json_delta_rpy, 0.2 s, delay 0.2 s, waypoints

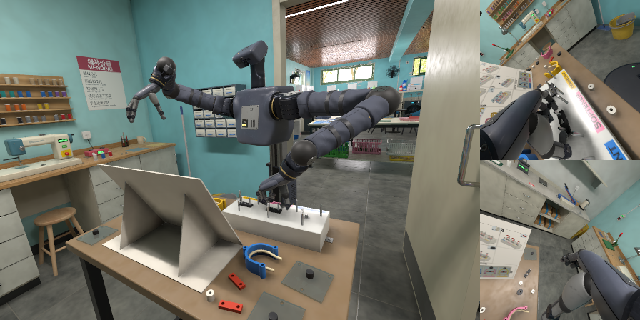R 570 -100 386, 0 0 -100, 99 -17 0, 96, tips 15 -12 123, 21 106 124, 4 106 125, -13 107 122, -28 104 102. L 355 357 74, 0 0 -100, -33 94 1, 29, tips 16 -17 107, 16 -77 108, 6 -44 71, -10 -40 63, -21 -39 56. Base. Camera 855 818 415, -61 -76 -25, -77 64 -7

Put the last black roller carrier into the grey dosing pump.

{"right": {"position": {"x": 0.0, "y": -0.3, "z": 0.0}}, "left": {"position": {"x": 6.9, "y": -16.7, "z": 34.8}, "rotation": {"roll": 0.0, "pitch": 0.0, "yaw": 0.5}, "thumb": {"thumb_x": 0.0, "thumb_y": 1.0, "thumb_z": 1.0}, "index": {"index_x": 0.0, "index_y": -0.6, "index_z": 0.0}, "middle": {"middle_x": 0.0, "middle_y": 0.3, "middle_z": 3.2}, "ring": {"ring_x": -0.1, "ring_y": -0.3, "ring_z": 2.1}, "little": {"little_x": 0.3, "little_y": 0.0, "little_z": 3.1}}}
